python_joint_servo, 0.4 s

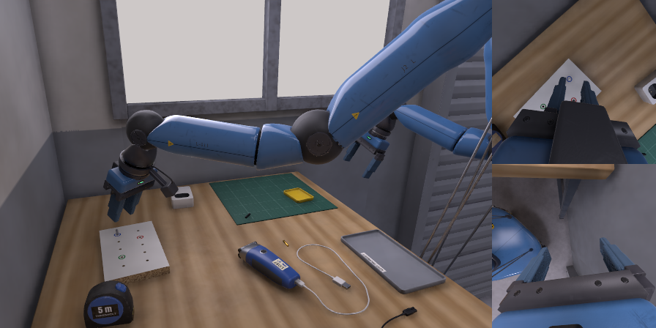R joints 15 -21 128 12 -87 107, 379 -247 41, 38 11 -92, 81 -52 27, 94. L joints 26 38 59 11 -72 -25, 697 468 77, 46 2 -89, 4 -100 0, 32. Torso joints 678. Base. Camera 87 896 432, 52 -79 -33, -83 -55 1
right.servo_j([0.262, -0.358, 2.231, 0.211, -1.522, 1.859])
right.gripper.move(0.094)
left.servo_j([0.449, 0.664, 1.021, 0.194, -1.252, -0.434])
left.gripper.move(0.032)
torso.move(0.678)
base.move(0.000, 0.000, 0.000)

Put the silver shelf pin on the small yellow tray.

right.servo_j([0.261, -0.358, 2.231, 0.210, -1.522, 1.860])
left.servo_j([0.456, 0.679, 0.976, 0.204, -1.209, -0.449])
base.move(0.000, 0.000, -0.001)
